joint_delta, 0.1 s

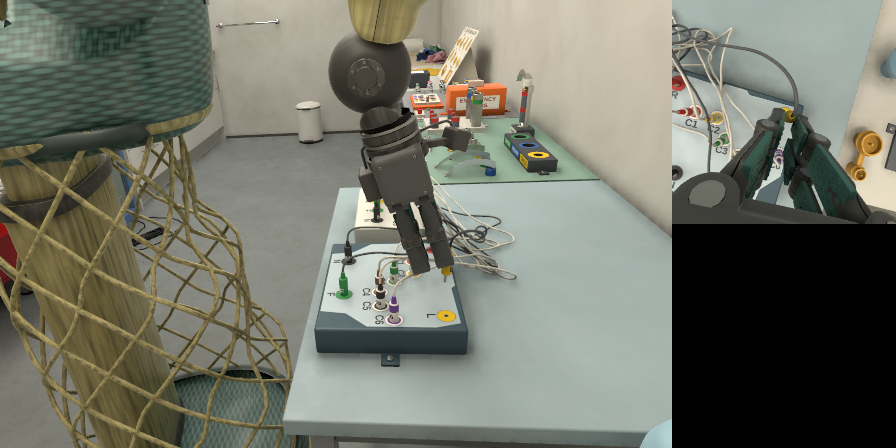R joints 128 23 -18 138 -11 30 -4, 460 -422 138, 28 -6 -96, -24 -97 -1, 11. Torso joints 823. Base. Camera 289 -897 424, 11 90 -43, 99 -15 -7

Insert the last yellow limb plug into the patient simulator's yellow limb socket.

R444510516489505575495489
